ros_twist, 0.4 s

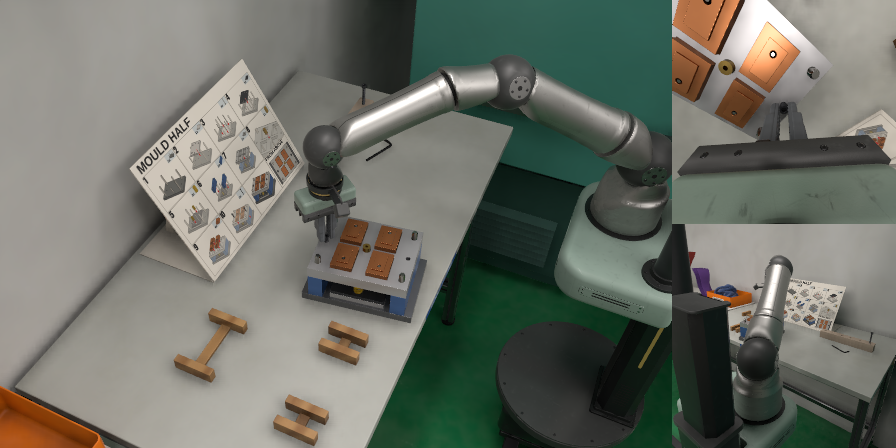R 577 410 982, 0 0 -100, 61 79 0, 11. Base. Camera 140 1263 1991, 30 -63 -72, -90 -43 0

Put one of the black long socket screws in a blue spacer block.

twist: {linear: {x: 0.000, y: 0.001, z: -0.006}, angular: {x: 0.00, y: 0.00, z: 0.00}}
gripper: {position: 0.000}
cmd_vel: {linear: {x: 0.000, y: 0.000}, angular: {z: 0.000}}
